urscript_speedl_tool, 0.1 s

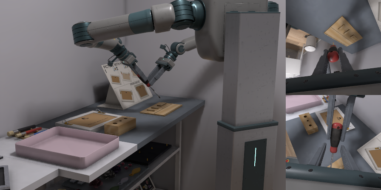R 36 384 2114, -64 71 -29, -41 1 91, 50. L 4 359 2102, 60 75 27, -41 0 91, 32. Base. Camera 580, 0 21 98, 100 0 0

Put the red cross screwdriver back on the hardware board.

speedl(in_tool([0.000, 0.000, 0.000, 0.00, 0.00, 0.00]), a=5) # right
rq_move(155) # right
speedl(in_tool([0.000, 0.000, 0.000, 0.00, 0.00, 0.00]), a=5) # left
rq_move(254) # left
set_base([0.000, 0.000, 0.00])
